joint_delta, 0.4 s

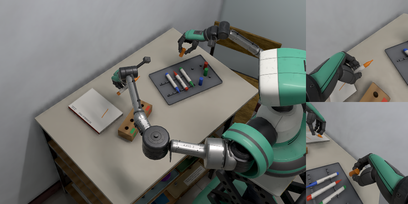R joints 50 37 -27 105 50 -67 20, 613 -138 155, 19 28 -94, 91 30 28, 9, tips 15 35 124, 25 60 126, 6 57 125, -10 41 57, -22 41 52. L joints 100 42 -88 74 86 -59 28, 663 175 126, -15 -18 -97, -98 16 12, 8, tips 15 -35 124, 22 -58 125, 5 -58 125, -13 -59 122, -28 -56 109. Torso joints 205. Base. Camera -145 918 1486, 39 -44 -80, -72 -69 3

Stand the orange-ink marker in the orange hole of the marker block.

R516457522455630593350491t503517494i497489496m500494497r499501500l500500500 L434466567454627566413492t500469485i498519491m500508496r501506498l500500500 B500500500
